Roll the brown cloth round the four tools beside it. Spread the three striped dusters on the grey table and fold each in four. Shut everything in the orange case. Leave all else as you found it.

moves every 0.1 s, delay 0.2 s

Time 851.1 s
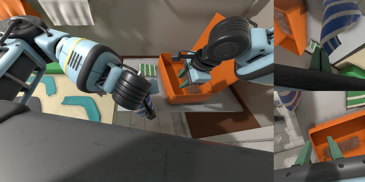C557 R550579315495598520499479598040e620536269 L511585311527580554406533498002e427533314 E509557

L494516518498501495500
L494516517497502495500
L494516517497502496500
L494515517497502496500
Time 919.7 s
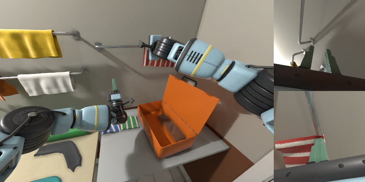C528 R515505402475500597500400500000e582525297 L465550377481433572482574564028e426550292 E496529

hold
hold
hold
hold
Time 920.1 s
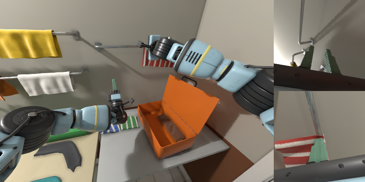C528 R514505401475500597500400500000e582525297 L465550377481433572482574564028e426550292 E495529

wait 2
R501500497
R502501493501501500510
R505502487503502501508
R507505483503502501511
R507508482504503501500
R507512484506504502509
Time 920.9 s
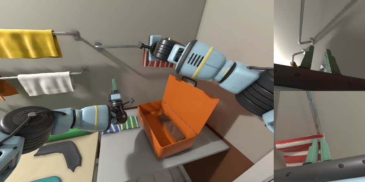C528 R516505397476498597501400498006e587527297 L465550377481433572482574564028e426550292 E496529

R508520488508506503500
R508527492511507504505
R508531494513507505500
R508533494514507505505
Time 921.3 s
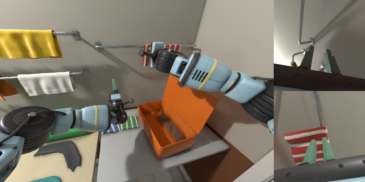C528 R519512391483488598503401488021e592537297 L465550377481433572482574564028e426550292 E496529

R509533496514507505500
R510531498514506505500e495531501
R512528502515505505500e494528500
R513525506515504505500e491527500
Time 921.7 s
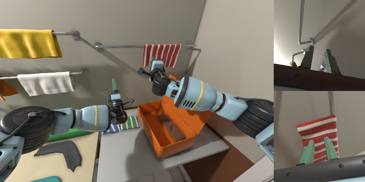C528 R523526389495468595509406468026e591552298 L465550377481433572482574564028e426550292 E495529

R515524510515504506500e487524501
R515522511514503505503
R514522510514502505500
R513520509513502505500
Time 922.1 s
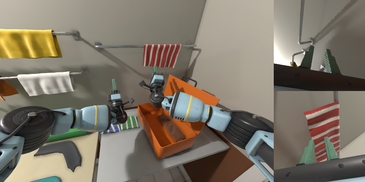C528 R529537392504448585514416448026e586562298 L465550377481433572482574564028e426549292 E495529

R510517507510502503500
R507510504506502502500
R504505502503501501500
hold
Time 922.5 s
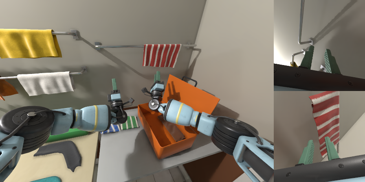C528 R534545396509435576517426435029e579567298 L465549377481433572482574564028e426549291 E495529

hold
hold
R501498504
R503495508
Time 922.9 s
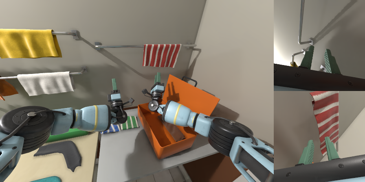C528 R534545396510434575517427433029e578568298 L465549377481433572482574564028e426549292 E495529

R504493511
R504492513500500501500
R504492515
R504491514
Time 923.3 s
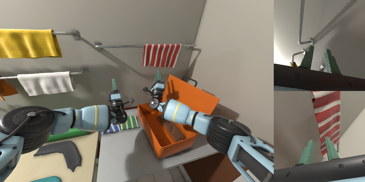C528 R536543401511434574518428433029e575566299 L465549377481433572482574564028e426549292 E496529

R504491512
R503491509500500500497
R502490506
R501489504
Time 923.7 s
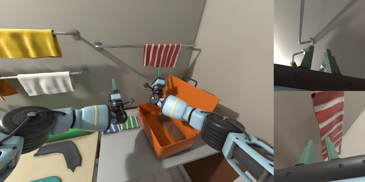C528 R538539406511434574518428433027e571564300 L465549377481433572482574564028e426549292 E496529

R501489503
R501490502499500500495
R501491502
R501493502
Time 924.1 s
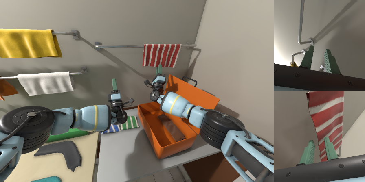C528 R538534408511434575518427434021e570561301 L465549377481433572482574564028e426549292 E495529

hold
hold
R500500500500500500490
R501500500500500500490
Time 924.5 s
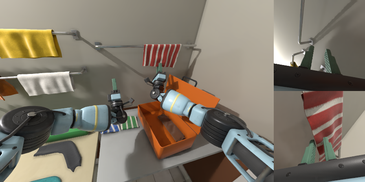C528 R538532408511435575518427434021e570560301 L465549377481433572482574564028e426549292 E496529

hold
hold
R499500500500500500496
hold
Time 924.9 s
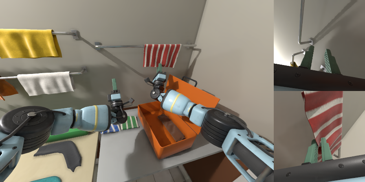C528 R538532408511435575518427434011e571560301 L465549377481433572482574564028e426549292 E495529

hold
hold
R501500500500500500495
hold
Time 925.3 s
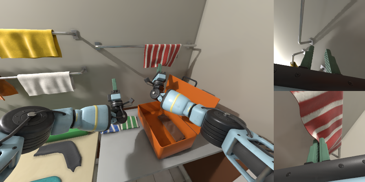C528 R538532408511435575518427434004e570560301 L465549377481433572482574564028e426549292 E496529

hold
hold
hold
hold
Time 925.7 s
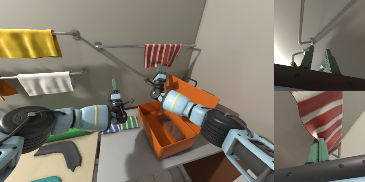C528 R538532408511435575518427434002e571560301 L465549377481433572482574564028e426549292 E495529

hold
hold
hold
hold
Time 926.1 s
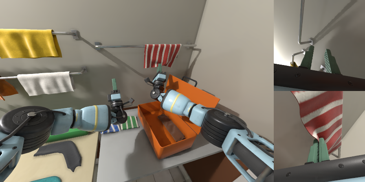C528 R538532408511435575518427434002e571560301 L465549377481433572482574564028e426549292 E496529

hold
hold
R497500499
R493499498
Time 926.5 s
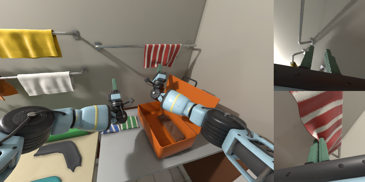C528 R538532408511435575518427434002e571560301 L465549377481433572482574564028e426549292 E496529

R489499497
R486499496
R485499496
R484498496500500499500
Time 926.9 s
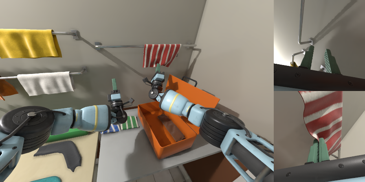C528 R534532407511434575518427434002e569560301 L465549377481433572482574564028e426549292 E496529

R485498496e492496500
R485497496e492496500
R485497495e492498500
R484500496500499500500e492500500
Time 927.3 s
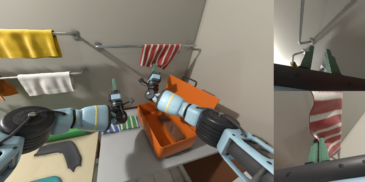C528 R528531405510434575517427433002e565560301 L465550377481433572482574565028e426550292 E496529

R485498496
R486498496500500499500
R489498496
R493499498
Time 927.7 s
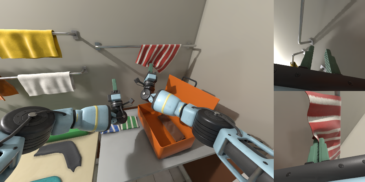C528 R521531403509434575518427434002e562560301 L465550377481433572482574564028e426550292 E495529

R496500499
hold
hold
hold
